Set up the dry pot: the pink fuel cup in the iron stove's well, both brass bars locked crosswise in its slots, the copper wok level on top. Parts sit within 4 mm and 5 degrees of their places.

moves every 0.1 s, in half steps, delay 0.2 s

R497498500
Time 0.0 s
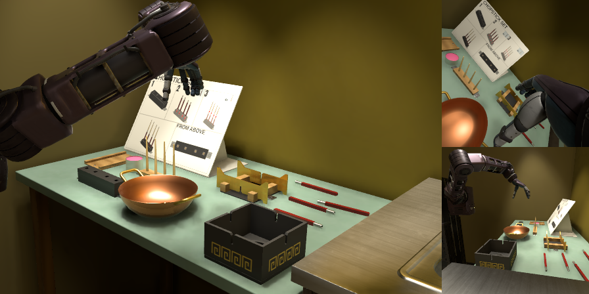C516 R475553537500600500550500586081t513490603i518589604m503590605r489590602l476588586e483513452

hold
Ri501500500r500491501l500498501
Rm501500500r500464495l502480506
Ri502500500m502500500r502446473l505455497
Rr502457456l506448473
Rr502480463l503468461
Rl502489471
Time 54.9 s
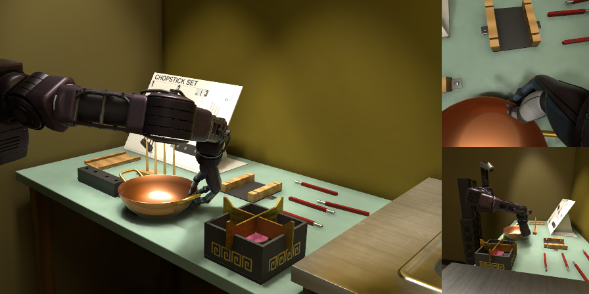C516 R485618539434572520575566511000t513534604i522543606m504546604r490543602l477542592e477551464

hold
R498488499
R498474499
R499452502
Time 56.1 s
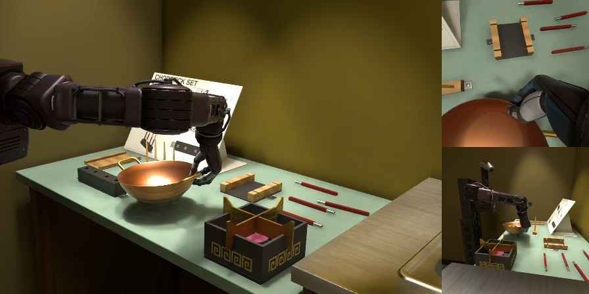C516 R485605539435573521576565511000t512534604i518544606m503547605r489545602l476540591e476546462

hold
hold
R497498500
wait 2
Rt507528485r500497499l501499500
hold
R497494500
R497484500
R500472497
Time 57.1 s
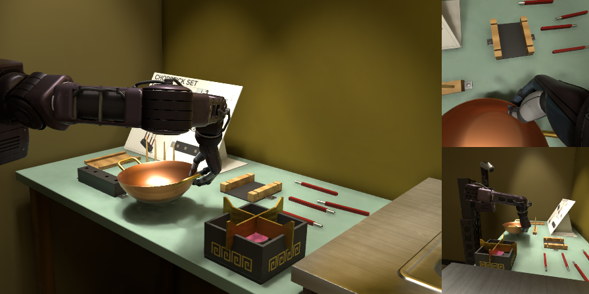C516 R485605539435573521575565511000t512534604i518544606m503547605r489545602l477540592e476546462

R504454485499508504500
R510442470499514504500
R518442453500524503500
R526450439500530503500
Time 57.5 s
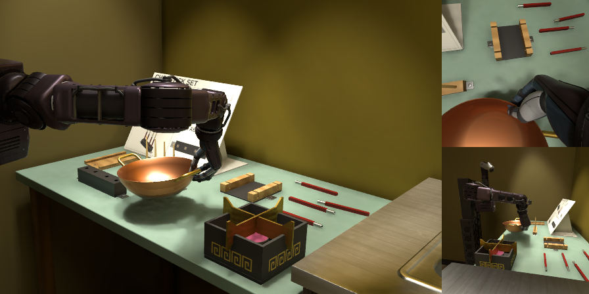C516 R485601538435573521575565510000t512534604i518544606m503547605r489545602l477539592e475544461

R528460431499536504500t508528486m501491496r501497499
R529468429501536506500
R529474429501536506500
R529478429501536506500
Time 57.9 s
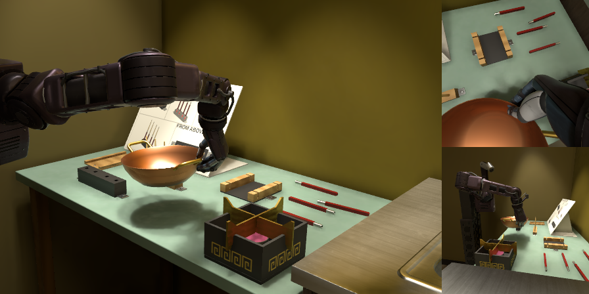C516 R490592528440572533576565497000t512534604i518544606m503547605r489544602l477539592e468530454

R528480426501538506500
R528480426501538506500
R528482426499538504500
R527482428499538504500
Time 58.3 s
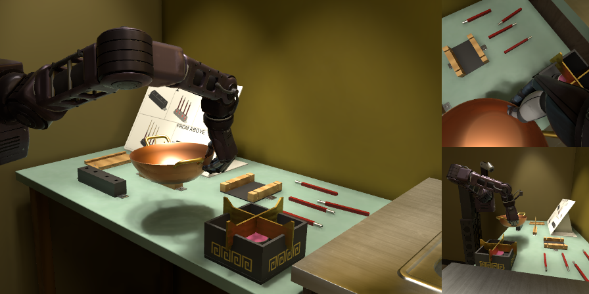C516 R496588515449571548572566479000t512534604i518544606m502547605r489544602l477539592e460522447

R527484428502538504500
R528482431502538504500
R529482429502538504500
R527482428502538504500
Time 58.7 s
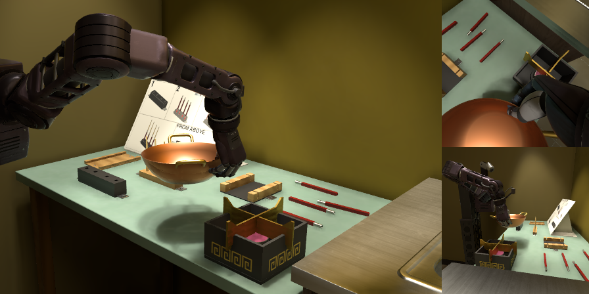C516 R502585501462570560564567462000t512534604i518544606m502547605r489544602l477539592e452517443

R527482428502538504500
R526482429502538504500
R526484432500536503500
R526484432500536503500
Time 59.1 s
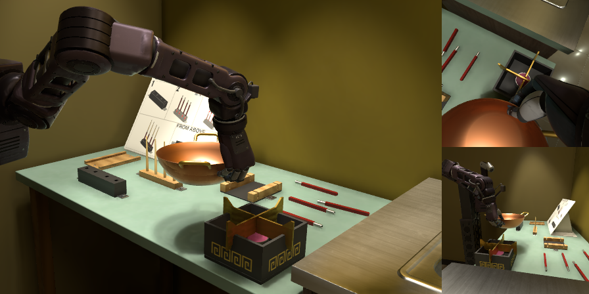C516 R508582487477570568552568448000t512534604i518544606m502547605r489544602l477539592e447515440

R525486434503536502500
R524488435503536502500
R524492438503534502500
R523494440503534502500
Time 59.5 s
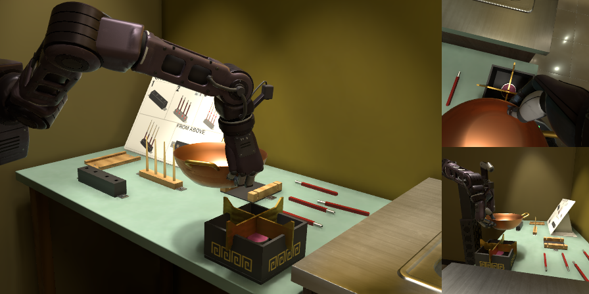C516 R514580474494570572537568437000t512534604i518544606m502547605r489544602l477539592e444514439

R523502443503532502500t508528485m502490495l499500500
R522508444503532502500
R519522452503528502500
R513532462502522501500
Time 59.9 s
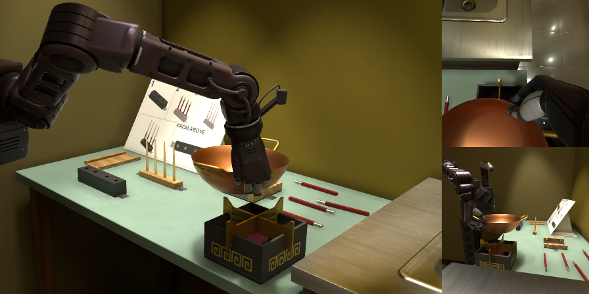C516 R520580461510569572522569431000t512534604i518544606m503547605r489544602l477539592e444515438

R507536478503514500500t508527486i498477488m499491496l501499499
R500528490
R497516500
hold
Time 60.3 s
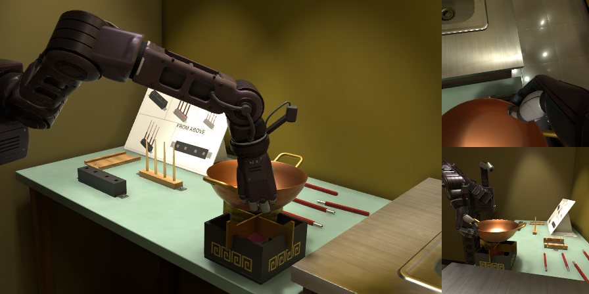C516 R524586453520569570511569428000t513534604i518544606m505546605r489545602l477540592e446517438

hold
hold
hold
R496494502504500501500
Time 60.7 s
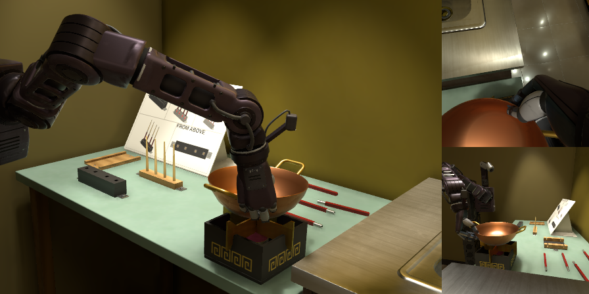C516 R524588453521569569511569428000t513534604i518544606m504547605r489544602l477539591e447518437

R496496502506500499500
R498498503507502498500
R498500503507502498500
R499504504510502497500
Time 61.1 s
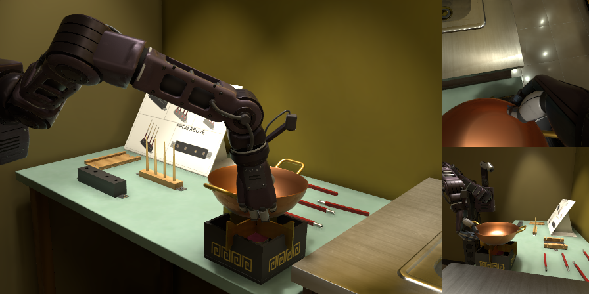C516 R524588453521569570511569429000t513534604i518544606m504547605r489544602l477539591e446519437

R499508504
R498512503504500498500
R496514502
R496514502500502500500
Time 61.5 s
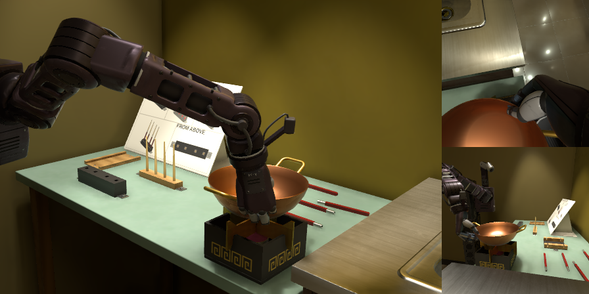C516 R524590453523566572511572431000t513534604i518544606m504547605r489544602l477539591e446520436

R498512503500502500500
R498510503
R498506503502500501500m500490495l501500500
hold
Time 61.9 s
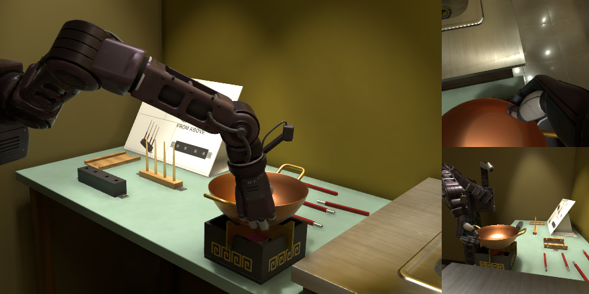C516 R524593453524567571511570430000t513534604i518544606m504547605r489544602l477539591e447521436

hold
hold
R498500503498500499500t504514494i499488495m501495497r500499500
Rt500501500i500501500m501500500r500500501
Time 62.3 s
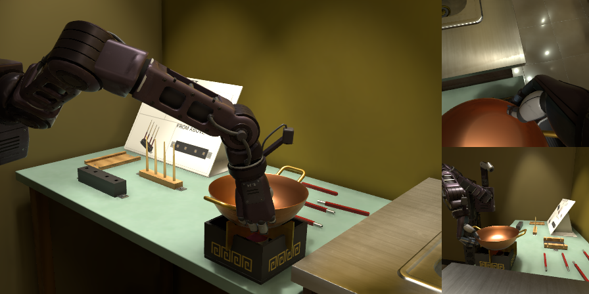C516 R524594453524567570511570429000t513534604i518544606m503546605r490544602l478540591e447521437

R498498503500500500500t500498500i500502500m500503500r500502500l500502500
Rt500496500i499506501m499505501r500504500l500504500
Rt500490499i500514500m499510500r500509500l499513501
Rt500481499i499518499m500513500r500516500l499522501
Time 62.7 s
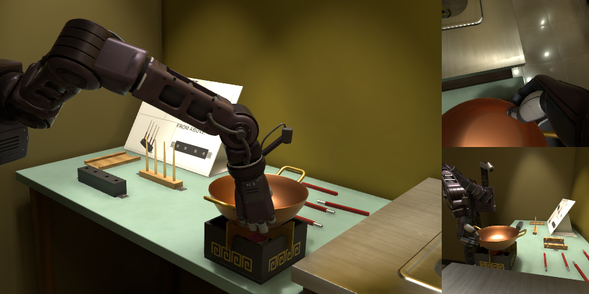C516 R524594453524568569511569428002t513532605i518545606m503547605r489545602l478540591e447520437

Rt500486500i500514499m501512500r500513500
Rl500510500
Rr500505500l500506499
hold
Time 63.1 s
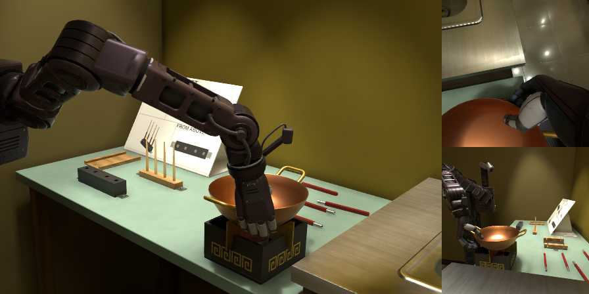C516 R524594453524567570511570429032t513517604i517562606m503560605r489559602l477560592e447521437

hold
hold
R500492500
R499480494
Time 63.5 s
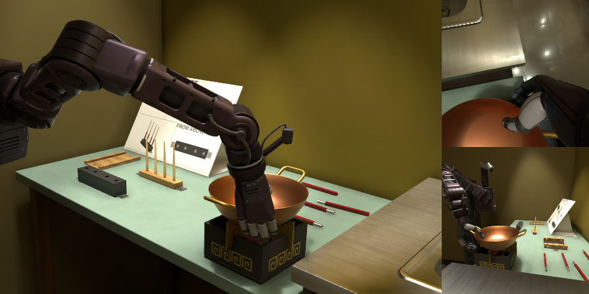C516 R524594453524567570511570429037t513515604i518564606m504563605r489564602l477565592e447521437

R501460486
R503440477
R504424468
R505416464
